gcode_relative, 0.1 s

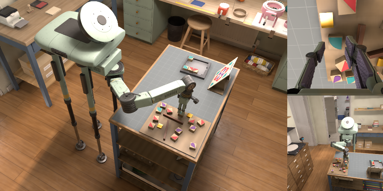R 724 30 73, 0 0 -100, -5 -100 0, 44. Base. Camera 1000 -1073 1455, -30 59 -75, 88 48 2

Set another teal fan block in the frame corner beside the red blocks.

G91 G1 X0.9 Y0.5 Z-4.0
